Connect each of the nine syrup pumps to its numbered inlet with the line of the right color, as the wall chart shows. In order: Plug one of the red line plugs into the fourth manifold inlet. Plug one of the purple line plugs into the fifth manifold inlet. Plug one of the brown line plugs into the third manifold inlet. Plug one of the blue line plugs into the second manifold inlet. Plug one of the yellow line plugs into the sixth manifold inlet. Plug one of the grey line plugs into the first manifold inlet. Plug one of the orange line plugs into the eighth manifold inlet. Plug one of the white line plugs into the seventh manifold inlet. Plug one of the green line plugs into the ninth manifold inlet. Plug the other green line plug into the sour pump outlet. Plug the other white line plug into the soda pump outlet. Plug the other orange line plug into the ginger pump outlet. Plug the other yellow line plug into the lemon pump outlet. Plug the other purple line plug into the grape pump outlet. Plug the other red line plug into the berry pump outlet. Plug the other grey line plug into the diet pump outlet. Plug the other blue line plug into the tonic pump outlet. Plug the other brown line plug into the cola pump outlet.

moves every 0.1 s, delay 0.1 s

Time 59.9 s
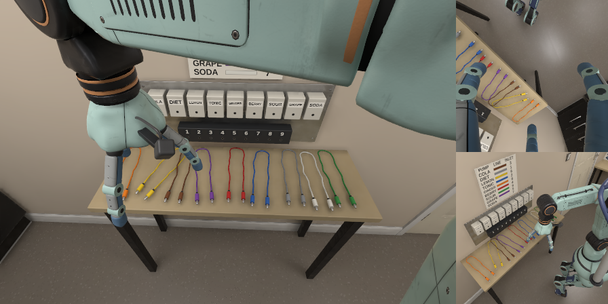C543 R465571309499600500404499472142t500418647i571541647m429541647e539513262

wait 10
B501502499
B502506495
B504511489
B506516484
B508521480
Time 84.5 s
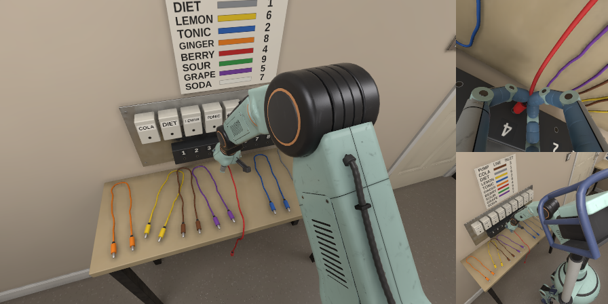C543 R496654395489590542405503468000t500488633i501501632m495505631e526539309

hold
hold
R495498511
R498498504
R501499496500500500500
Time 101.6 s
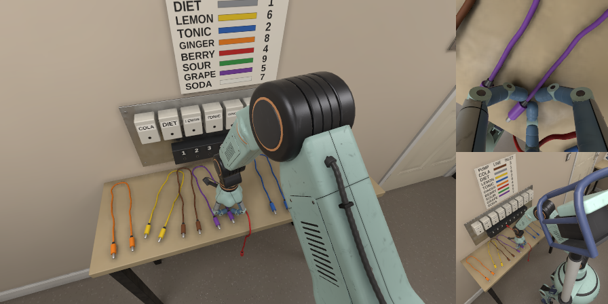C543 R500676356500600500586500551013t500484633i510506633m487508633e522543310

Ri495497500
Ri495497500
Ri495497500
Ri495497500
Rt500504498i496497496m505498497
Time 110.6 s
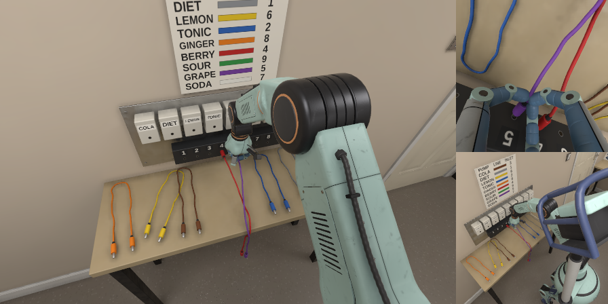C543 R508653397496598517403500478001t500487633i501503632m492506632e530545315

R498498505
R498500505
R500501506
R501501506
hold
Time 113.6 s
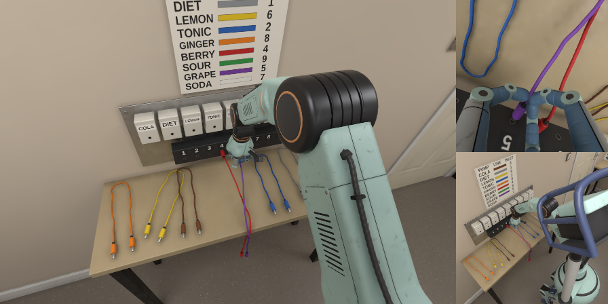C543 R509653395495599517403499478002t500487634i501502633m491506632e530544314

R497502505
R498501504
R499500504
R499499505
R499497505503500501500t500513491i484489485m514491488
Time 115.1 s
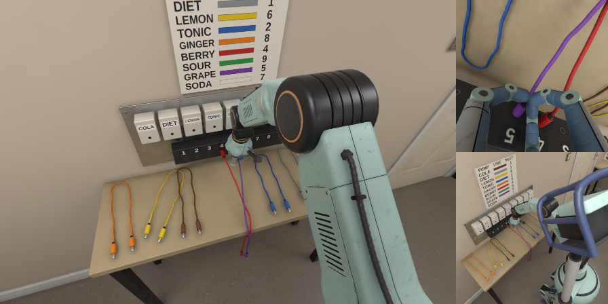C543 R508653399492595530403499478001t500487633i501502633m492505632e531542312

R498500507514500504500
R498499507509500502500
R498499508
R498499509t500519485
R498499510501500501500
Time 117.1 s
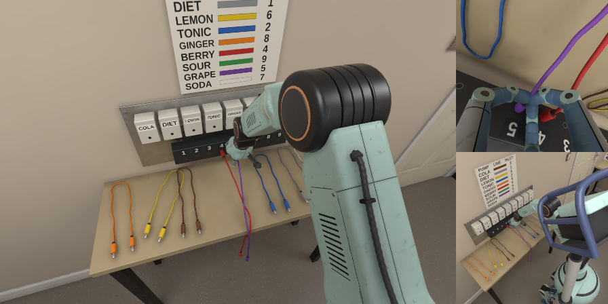C543 R507653401488590542403498478000t500490631i502500632m493504631e531540311

R500500499t500501496i499500493m503498494
R500499499t500490501i515509500m490506501
R501494496t500488502i519512501m487508502
R502489492499501500500t500488502i520511502
R501485486498506502500t500494501i511506502
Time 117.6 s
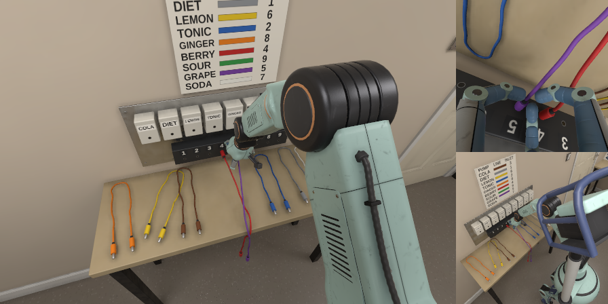C543 R508651398488590542402497478026t500478633i518510632m482511632e532537308

R499483481496512504500t500499500i503502501m498501500
R494484477493521508500i499499500
R490485475491529510500i498499500
R488489475491531510500
R485491475491532510500
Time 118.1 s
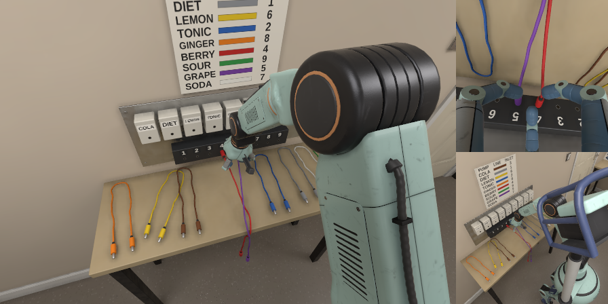C543 R504643386490593535404482521030t500477633i520512632m480512632e532530299

R484493476490532510500
R483494476490533509500
R482495477491534508500
R482496477492534507500
R482497477492533507500
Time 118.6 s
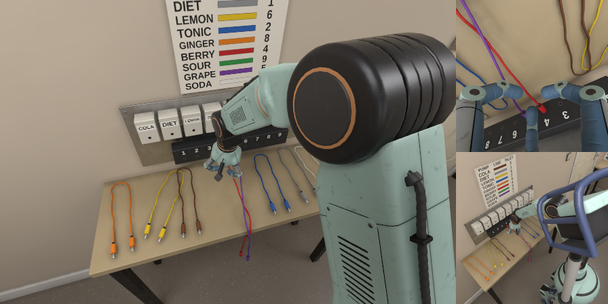C543 R494640373493597525439476575030t500477633i520512632m480512632e529527294

R481497477491534506500
R481498477491535505500
R481499477492534505500
R481500478493533504500
R480501478493535503500
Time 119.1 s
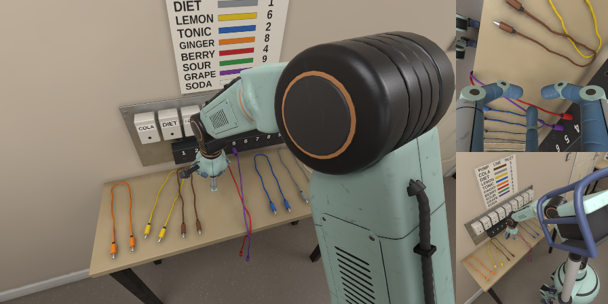C543 R484639360496599514498486599030t500477633i520512632m480512632e525527291

R480502479493535502500
R480502478493535501500
R481503478493535501500
R481504479494534500500
R481505480494535499500
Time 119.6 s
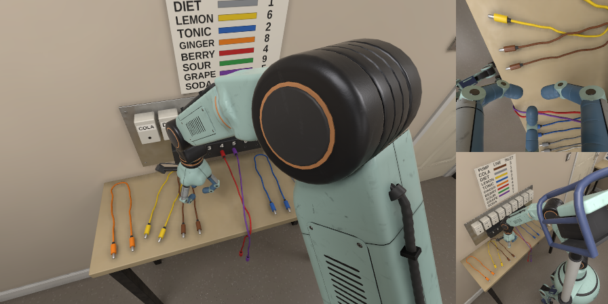C543 R473641348499600503560498580030t500477633i520512632m480512632e519528290

R481506481494535499500
R481509481494535498500
R483511482495532497500
R486514485496524498500
R491515490498514499500
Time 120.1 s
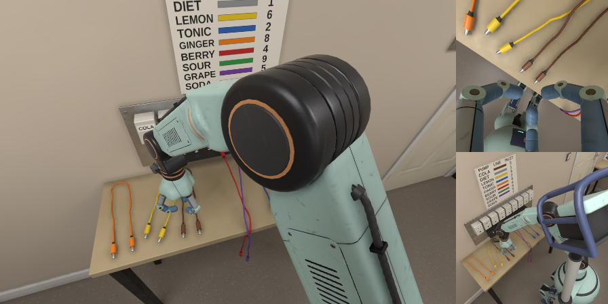C543 R464646337502600493594501533030t500477633i520512632m480512632e513532292

R495510495499507499500
hold
R500500500
hold
R500501502
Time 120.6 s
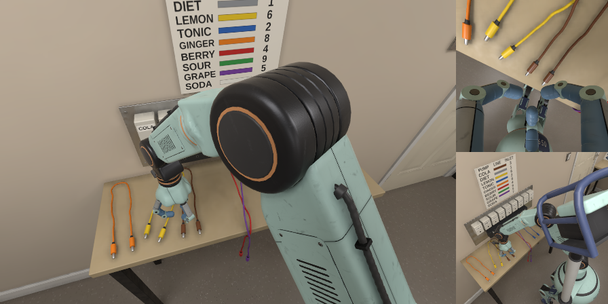C543 R462649336502600492596500527030t500477633i520512632m480512632e511533293

R498507509501500501500
R497515515503500501500
R497527515504501501500
R497537511505501501500
R498542507505501501500
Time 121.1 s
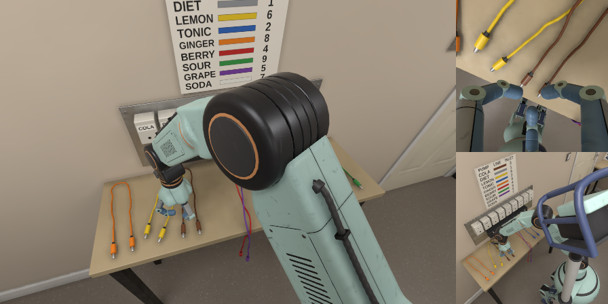C543 R461660342501600497597500526030t500477633i520512632m480512632e507540298

R499541503
R501535501502500501500
R500525500
R500513499
hold
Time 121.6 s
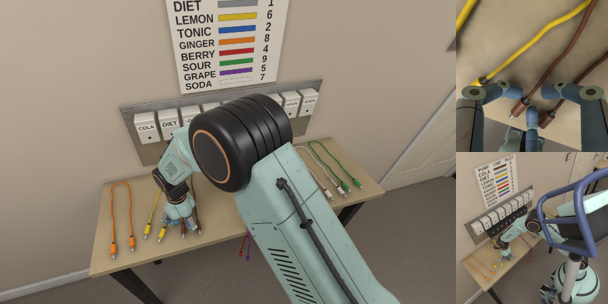C543 R461676343500600500597500525030t500477633i520512632m480512632e502548303

hold
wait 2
R500501501
R500503501
R500504500
R500503500
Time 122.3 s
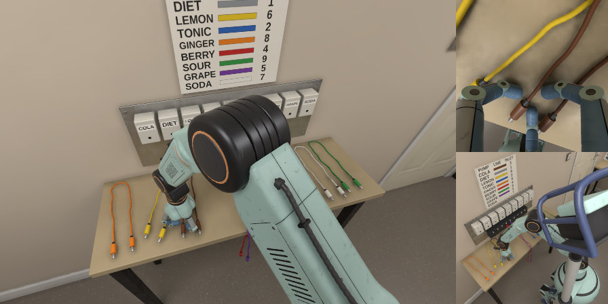C543 R461676343500600500597501525030t500477633i520512632m480512632e502548303

R500500500
hold
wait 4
Rt500504500i496497500m504498500
hold
Rt500504500
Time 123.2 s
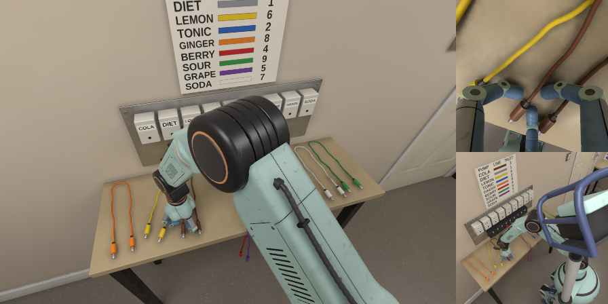C543 R461676343499600500597501525024t500480632i517510632m483510632e502548303

Rt500504500i496498500m504498500
Ri496498500m504498500
Rt500504500i496498500m504497500
Rt500504500i496498500m504497500
Rt500504500i496498500m504497500
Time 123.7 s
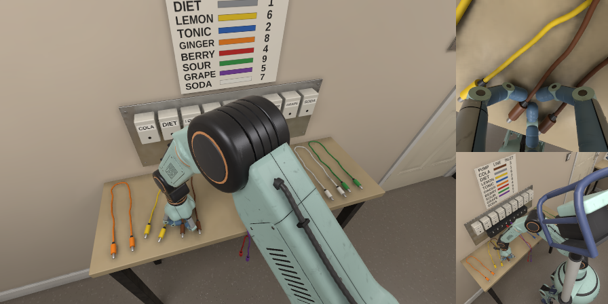C543 R461676343499600500597501525013t500485633i512507632m488508633e502548303

Rt500499500i496498500m504497500
Ri496497500m504497500
Ri495497500m504497500
Ri496497500m504497500
Ri495497500m504497500
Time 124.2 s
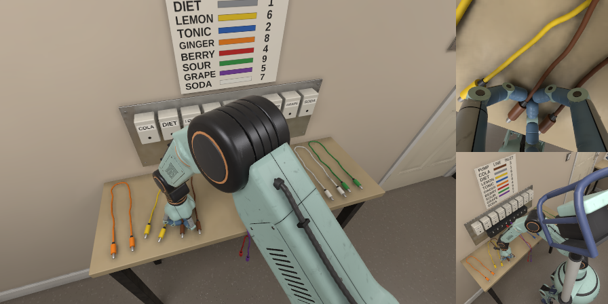C543 R461676343499600500597501525007t500483633i508505633m493505633e502548303

Ri495497500m505497500
Ri495497499m505497499
Ri494497498m506497498
Rt500503498i496498497m504498497
Rt500511493i486493488m514493488
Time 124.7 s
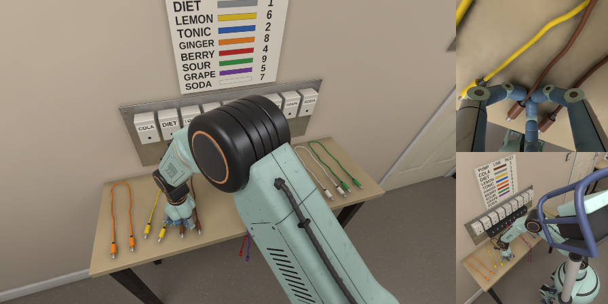C543 R461676343499600500597501525005t500482634i507503635m494503635e502548303

Rt500518487i478488477m522488477
Rt500521484i473486470m526486470
R500500500i475487473m524486473
R500496500t500516489i479489479m520488479
R500490500t500512492i483492485m516491485
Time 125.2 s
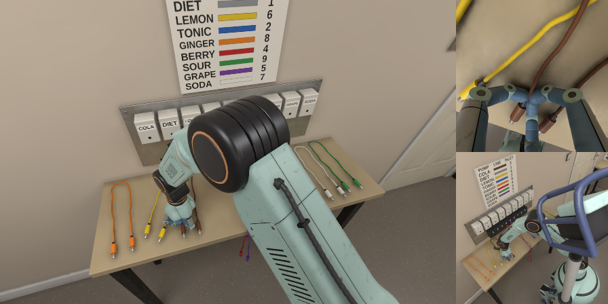C543 R461676343499600500597501525000t500486632i505501632m496502632e503548303

R500480500t500509495i486494490m513493490
R500476500
R500484500m513492489
Rt500510494i485493488
hold
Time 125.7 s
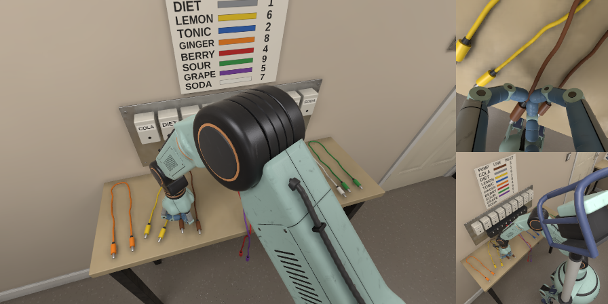C543 R461668343499600500597501526001t500485632i506501633m496503633e505543300

R500500500
R500496500
R501482498
R503465497500497500500
R505448495500490500500
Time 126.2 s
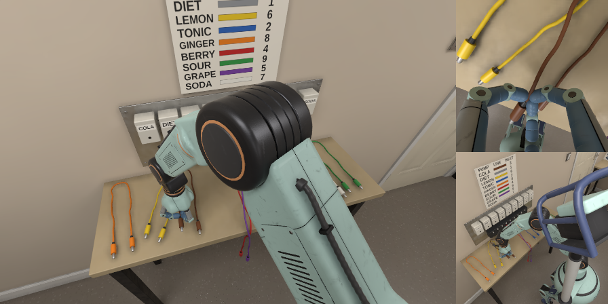C543 R462660343499600500596501527001t500485632i506501633m496503633e508538297

R505440493500482500500t500511493i484493487m515491487
R505436493499476499500t500513492i482491484m517490484
R505436494497472497500t500515490i480490481m519489481
R505435495496469497500t500516489i478489478m521487478
R505435495495466497500t500518487i476488475m523486475
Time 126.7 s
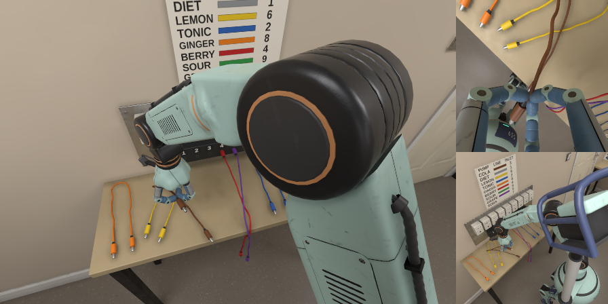C543 R464626339502600498575500567000t500486632i505501633m496503633e519525285

R505437495494464497500t500519485i474487471m525485471
R504441495494465497500
R503442496494464498500t500519485
R504445496494465499500
R504445495496464501500
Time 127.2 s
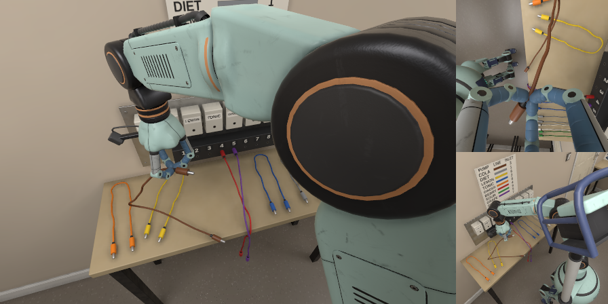C543 R467593336508599492517506598000t500486632i505501633m496502633e523521280

R504447495499464503500
R505447494502464505500t500519485
R505448494504465507500
R505447494506465506500
R505447495507465505500
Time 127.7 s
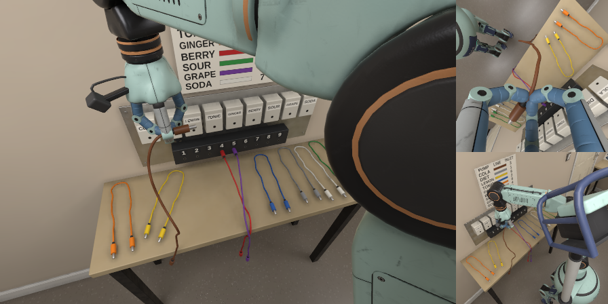C543 R469564333501600502452499588000t500487632i505501633m496502633e530517272

R505446495508465504500
R510447494509465503500
R522452493507465501500
R535462494505466498500
R549482496501466494500
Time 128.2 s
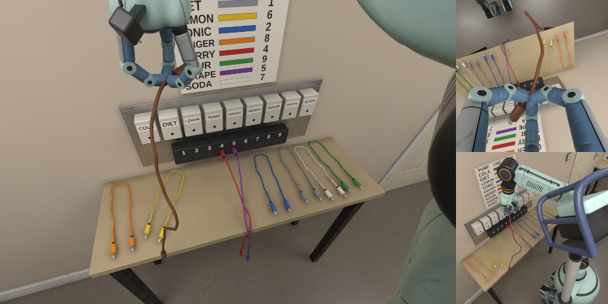C543 R479537330492599514408487538000t500487632i505501633m496502633e538514265

R556504498496466491500
R547530501492469490500m526486472
R531550504490472491500
R515560507489476493500
R505565508490481494500
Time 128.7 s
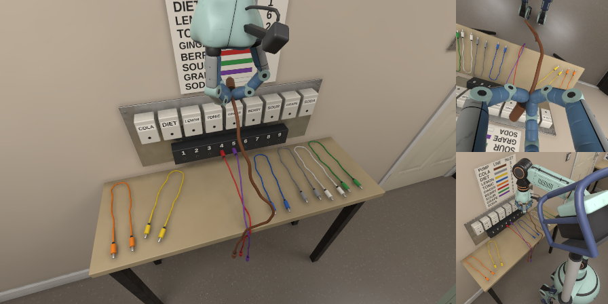C543 R500554331502600498401502483000t500487632i505501633m495502633e544512260

R499565508494490496500
R497564508
R496565510501500500500
R495562514502501501500
R494563519504501502500
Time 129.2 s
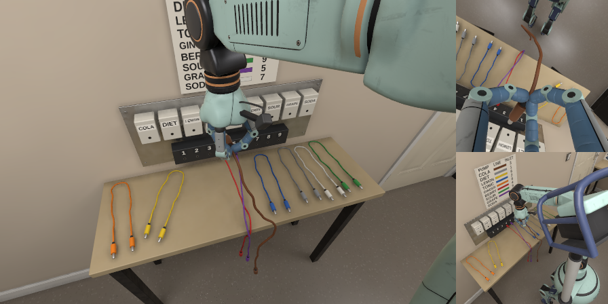C543 R499590337506600494403504475000t500487632i505501633m495502633e540514267

R493560523505500503500
R492557526506500503500
R490557531506500504500
R489554534506500504500
R489554537506501503500
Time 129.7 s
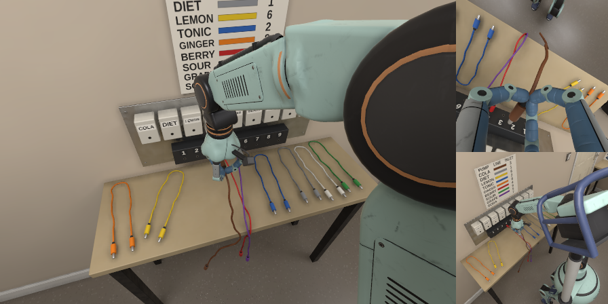C543 R494622352500600503403501474000t500487632i505501633m495502633e532520282

R489551538506501502500
R488551540505500502500
R488549542503500502500
R488544542
R489532538
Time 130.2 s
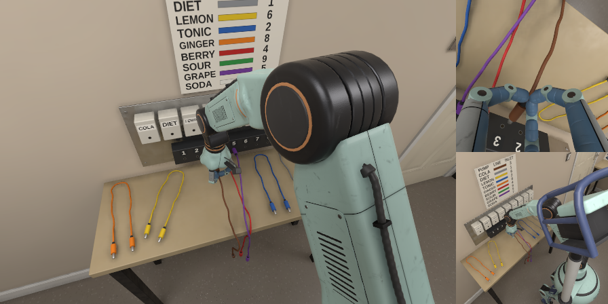C543 R488649373498600507403500474000t500487632i505501633m496502633e522537304

R491518530
R495506516
R498501506t500518487i476488475m524487475
Rt500514490i480490481m520489481
Rt500511494i484493487m516491487
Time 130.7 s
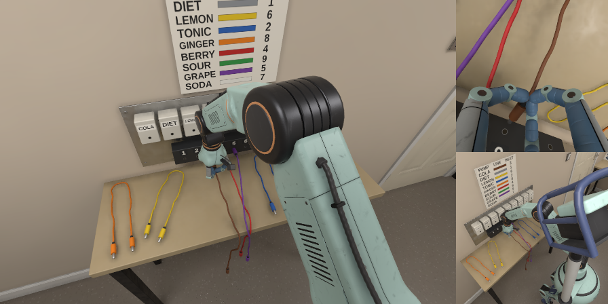C543 R486654382498600508403500475000t500487632i505501633m495502633e520544310

Rt500509494i486493488m515492488
hold
R500499501
R498497508498497499500
R496496514497495499500
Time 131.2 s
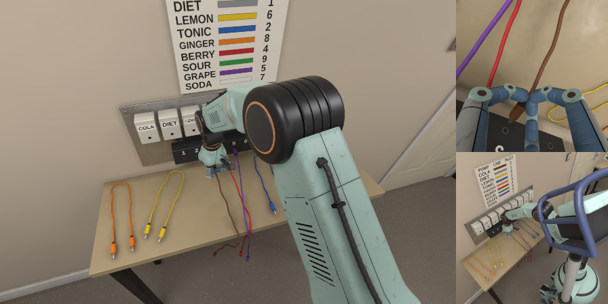C543 R486653383498600508404500473000t500486633i505501633m495502633e519545311

R496498515498497499500
R497501512
R497502508t500510494
R497502507
R498502505
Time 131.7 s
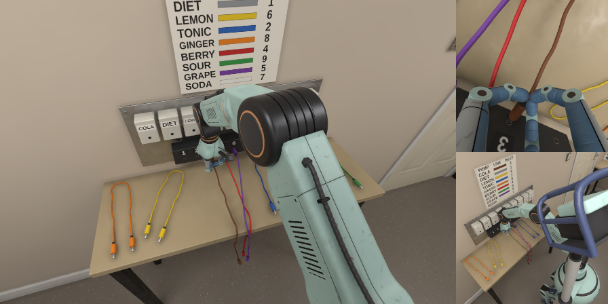C543 R484653389499600506404500471000t500486633i505501633m495502633e518551315

R498501504
R498499504
R499499504501500501500
R499498504505500502500t500511493i484493487m516491487
R499497504507500502500t500513491i482491483m518490483
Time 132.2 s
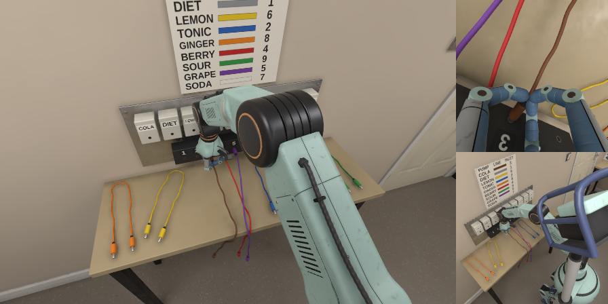C543 R483653391497600508404500471000t500486633i505501633m495502633e518551315

R499497503506499501500t500515489i480490480m520489480
Rt500517488i478489477m522487477
Rt500518486i476488474m524486474
Rt500520484i474487471m526485471
hold
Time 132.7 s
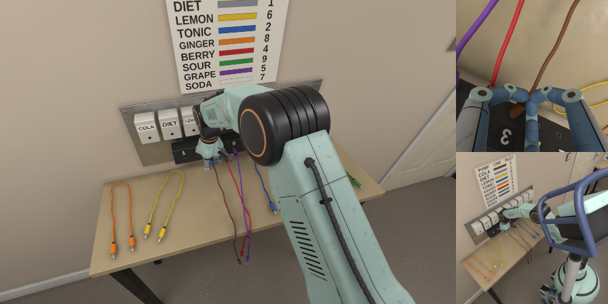C543 R483653391497599513405501470000t500486632i505501633m495502633e518549314

hold
R500499502504500502500
R499500502508500503500
R499499503510500503500
R499500504511500503500
